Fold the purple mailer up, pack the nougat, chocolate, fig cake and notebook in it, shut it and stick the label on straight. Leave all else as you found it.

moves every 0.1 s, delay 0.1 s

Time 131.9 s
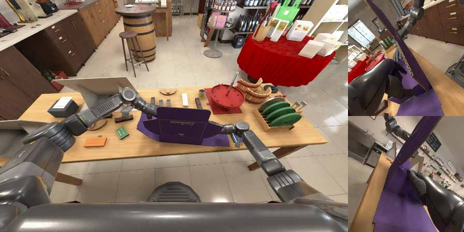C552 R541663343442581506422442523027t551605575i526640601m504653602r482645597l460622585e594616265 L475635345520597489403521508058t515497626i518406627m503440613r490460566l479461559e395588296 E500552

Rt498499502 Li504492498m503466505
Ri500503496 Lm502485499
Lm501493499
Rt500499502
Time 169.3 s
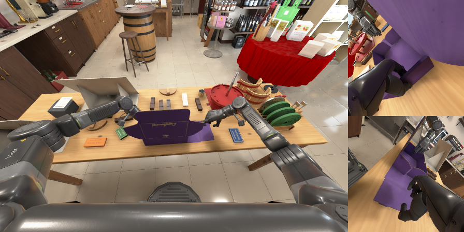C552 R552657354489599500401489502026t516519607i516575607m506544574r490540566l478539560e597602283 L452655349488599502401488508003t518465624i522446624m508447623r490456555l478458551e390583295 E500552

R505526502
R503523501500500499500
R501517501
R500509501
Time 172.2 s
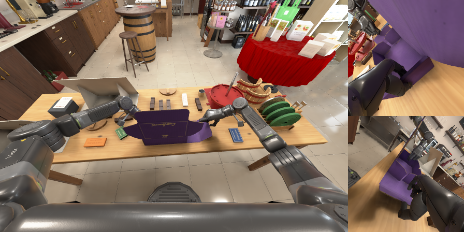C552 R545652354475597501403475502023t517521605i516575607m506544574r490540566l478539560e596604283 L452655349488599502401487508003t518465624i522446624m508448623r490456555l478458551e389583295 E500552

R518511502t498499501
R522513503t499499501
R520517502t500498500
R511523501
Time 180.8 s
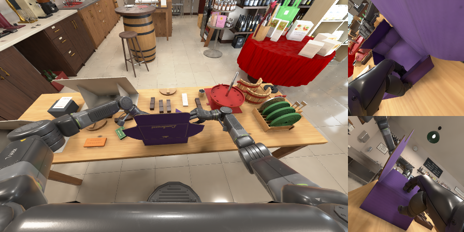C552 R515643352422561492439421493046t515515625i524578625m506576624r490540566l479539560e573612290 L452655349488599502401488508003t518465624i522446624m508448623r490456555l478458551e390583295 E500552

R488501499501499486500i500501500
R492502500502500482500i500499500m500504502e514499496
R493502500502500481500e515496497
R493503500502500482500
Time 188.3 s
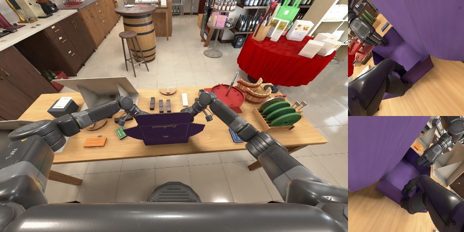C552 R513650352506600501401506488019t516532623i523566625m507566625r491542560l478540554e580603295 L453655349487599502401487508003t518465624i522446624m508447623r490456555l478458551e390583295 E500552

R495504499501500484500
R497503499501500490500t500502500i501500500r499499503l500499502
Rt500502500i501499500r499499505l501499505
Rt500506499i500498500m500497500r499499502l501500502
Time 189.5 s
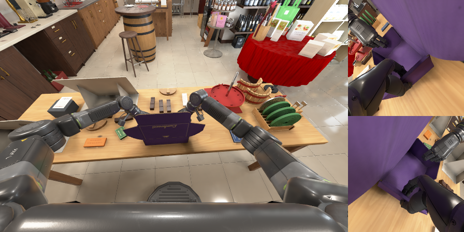C552 R513651352524597503404524489015t516533624i523562624m507564625r490542559l479541553e575600300 L453655349487599502401487508003t518465624i522446624m508447623r490456555l478458551e390583295 E500552

R502499500499500503500i498482493m498479490
R502498500499499508500r500501498
R502497501499500513500t506536480m500482491l500500499
R501496500498500515500t506534481i498485494m503485493
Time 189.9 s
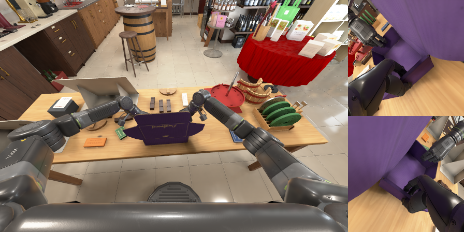C552 R514650352514599502402515488003t515539621i523558623m503558623r490543557l478542551e578601297 L452655349487599502401487508003t518465624i522446624m508447623r490456555l478458551e390583295 E500552

R502496500498500516500
R502496499498500517500t505532482i498483493
R502496499498500517500
R502497499498500517500i497482492m497483491
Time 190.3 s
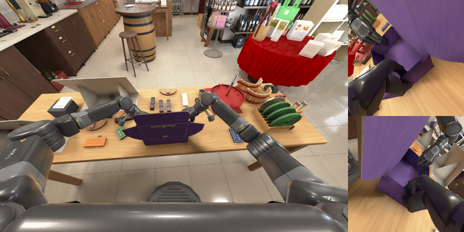C552 R514649352492600500401492488003t517541621i524559624m508559624r490543556l478542551e581604293 L452655349488599502401488508003t518465624i522446624m508447623r490456555l478458551e390583295 E500552

R502497500498500516500
R502497500498500515500t504529483i496481491m498482489
R500496501499500511500
Rt505528485i498480491m499481489
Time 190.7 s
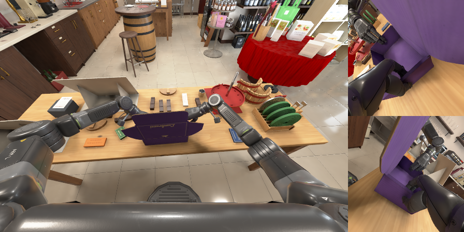C552 R515648352475597498404475489002t516543620i523560625m508560625r490543556l478542551e582606291 L452655349488599502401488508003t518465624i522446624m508447623r490457555l478458551e390583295 E500552

hold
R500499499
hold
hold
R499500499500499495500t501525487i494483492m495483490
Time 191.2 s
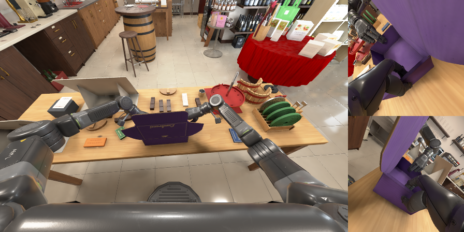C552 R515648352473596498405473489002t518542621i526560625m511559625r490543556l478542551e582607290 L452655349488599501401488508003t518465624i522446624m508447623r490457555l478458551e390583295 E500552

R497501499501499489500t500520491i495486494m495486492r499500499
R496501499502499485500t500516493m495488493 L499509497
R495502499502499483500t500514494i497488495
R495503500502499482500t500513495i498489496m497489494e496488513
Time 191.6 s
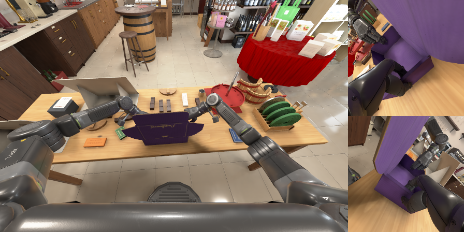C552 R514649352485599499402485487003t517541621i524560625m508559624r490543556l478542551e581605292 L452655349488599501401488508003t518465624i522446624m508447623r490456555l478458551e390583295 E500552

R495503500502499482500t500512496i498491497m499491496
R496505500502500486500i499492497m499493496
R497506500502500491500i499493498m500494497
R499509500501500495500i499495498
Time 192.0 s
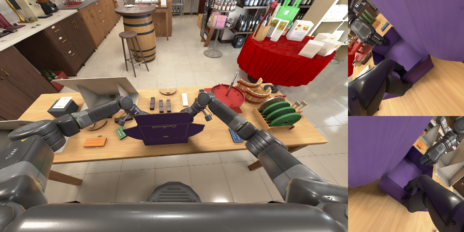C552 R514651352508600501401508486004t516538623i523558624m506557623r489543556l478542551e579601297 L452655349487599502401487508003t518465624i522446624m508447623r490456556l478458551e390583295 E500552

R500512500t501514495m500495498
R501515501
R501516500i500496499m500497499
R501516500t500514495
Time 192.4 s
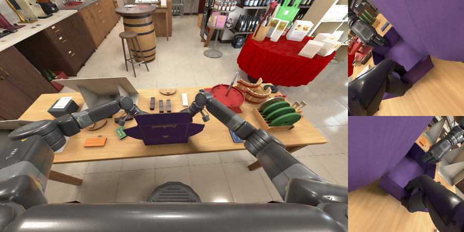C552 R514652353512599502402512486004t517537623i522557623m506556622r489543556l478542551e578601298 L452655349487599502401487508003t518465624i522446624m508447623r490456556l478458551e390583296 E500552

R501515499
R502517499
R502519499
R502520499
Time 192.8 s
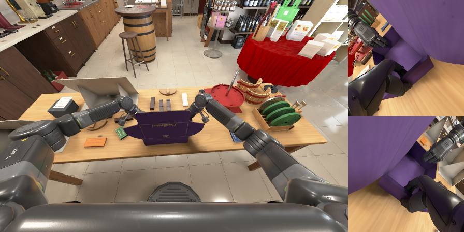C552 R514654353511599504402512486005t517536623i523557623m506556622r489543554l478542551e577602298 L453655350487599502401487508003t518465624i522446624m508447623r490456556l478458551e390583296 E500552

R503520499t500516494
hold
hold
hold
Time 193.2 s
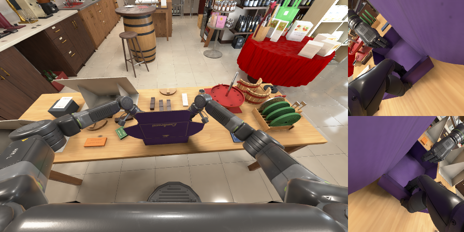C552 R513655354512599505402513486005t517535623i523556623m506555622r489543552l478542551e577602298 L453655350487599502401487508003t518465624i522446624m508447623r490456556l478458551e391583296 E500552

R503516499t500508498i500499500m500499500r500500502 L498507498
R503514499t499500500i500500501m500500501r500500501 L499505498
R503510499t500499500i500501500m500501500 L499503499
R503504499t500499500i500502500m500502500r500500501 L499500499
R503499499i500503500m500503500
R502493499t500499499i500504500m500504500
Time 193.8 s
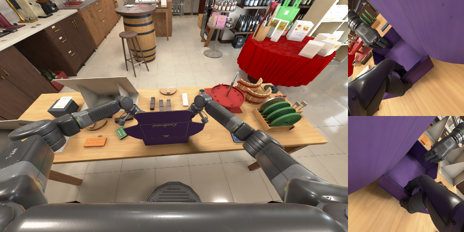C552 R513655353512599504402513486009t517532624i523557624m506556622r490543552l478542551e578602297 L453654349487599501401487508003t518465624i522446624m508447623r490456556l478458551e391583295 E500552

R501486500t499493500i500508501m500509502r500498506l501499503
R500479499i501508501m500509502r500498508
R500471499i501507501m500508502r500499506l501498506
R501466499t499498500r500500507l500499503
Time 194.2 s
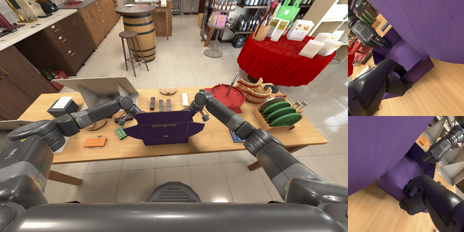C552 R513650352512599502402512486023t516527624i523565624m506564624r490541557l478541553e578601297 L453654348487599501401487508003t518465624i522446624m508447623r490456555l478458551e390583294 E500552

R505464499500501501500l500500503
R513466499500502503500r500500504l500500502
R529474499499504506500r500500502 Lm497516490
R544481500499507508500r500500502l501500501
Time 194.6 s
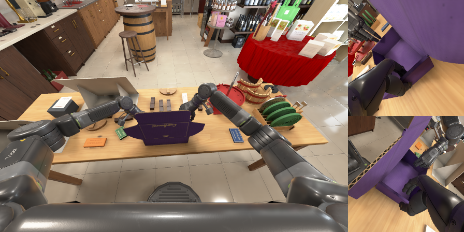C552 R515637352510599502401511488028t515525624i524568625m506568625r490541564l478540558e582597298 L453654348487599501401487508003t518465624i522446624m508447623r490456555l478458551e390583294 E500552

R555488500499509510500l501500501
R559490500500510512500
R561492499500510512500
R558492499500509512500
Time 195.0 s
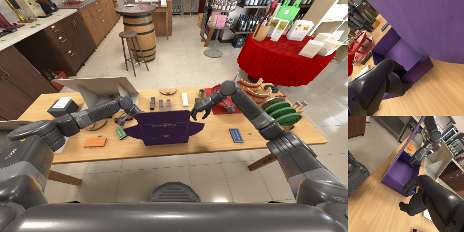C552 R538631352495600501400495501028t515525624i524568625m506568625r490540566l479539559e600596286 L452655348487599501401487508003t518465624i522445624m506448623r490456555l478458551e390583294 E500552

R547493500500507509500
R534494499500505507500
R518497499499503503500
hold
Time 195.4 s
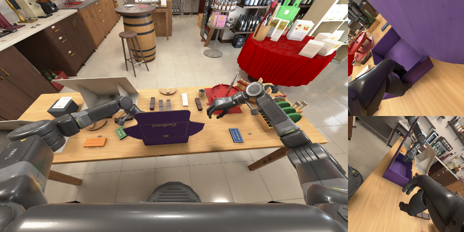C552 R555628352483598502402482510028t515525624i524568625m506568625r490541566l479539559e607595279 L452655348487599501401487508003t518465624i522445624m506448623r490456555l478458551e390583295 E500552

hold
hold
hold
hold
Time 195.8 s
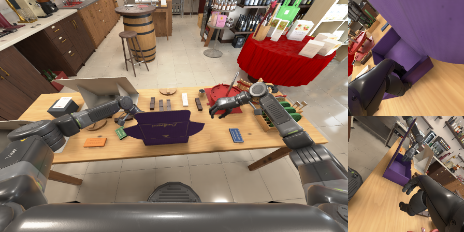C552 R555628352483599502402483510028t515525624i524568625m506568625r490541566l479539559e607595279 L452655348487599501401487508003t518465624i522445624m506448623r490456555l478458551e390583295 E500552

Lt503460478i497518491m499515491
R499498498
hold
R499498498
Lt501459477i492517491m498513492
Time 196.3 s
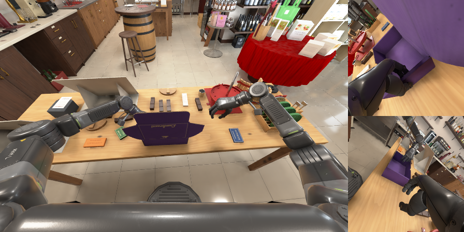C552 R555628352483599502402483510028t515525624i524568625m506568625r490541566l479539559e607595279 L452655348487599501401487508003t520466624i528447624m506448623r490456555l478458551e390583294 E500552

hold
hold
hold
L499500499
L499500498500498500500
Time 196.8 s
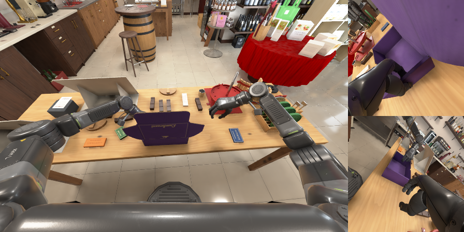C552 R555628352483599502402483510028t515525624i524568625m506568625r490541566l479539559e607595279 L452655348487599501401487508003t519465624i520447624m508447623r490456555l478458551e390583294 E500552

L499500497500497500500
L499500491500492500500
L498500486500487500500
L498500480500483500500
